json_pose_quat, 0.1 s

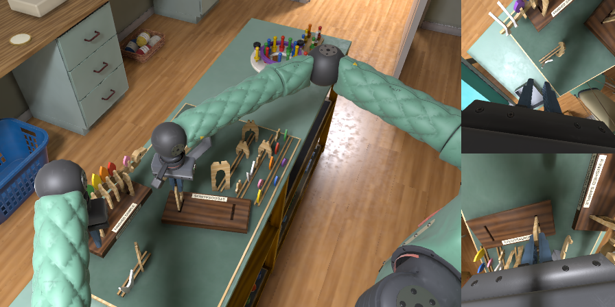R 718 273 138, 5 -5 -100, 77 63 1, 6. L 627 565 276, 0 0 -100, -46 -89 0, 20. Camera 77 653 1069, 50 -46 -73, -67 -74 0
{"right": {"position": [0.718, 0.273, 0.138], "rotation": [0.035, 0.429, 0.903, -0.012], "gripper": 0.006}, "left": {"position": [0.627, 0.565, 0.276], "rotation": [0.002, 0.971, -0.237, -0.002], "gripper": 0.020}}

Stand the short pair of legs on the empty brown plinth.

{"right": {"position": [0.718, 0.273, 0.135], "rotation": [0.033, 0.429, 0.903, -0.017], "gripper": 0.000}, "left": {"position": [0.627, 0.566, 0.275]}}
